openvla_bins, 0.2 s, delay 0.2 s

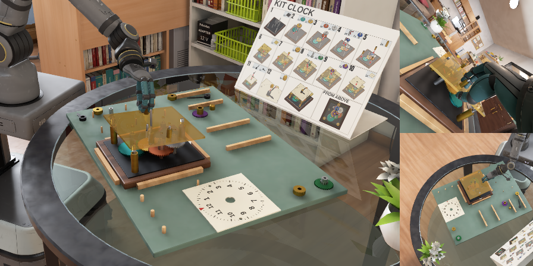R -134 -60 1212, 3 100 0, 43 -2 -90, 20, tips 12 23 104, 20 59 106, 5 51 105. Base. Camera 649, 3 -87 -49

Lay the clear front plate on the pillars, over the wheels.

128 127 127 132 134 123 13 128 128 128 128 128 128 128 128 128 128 128 128
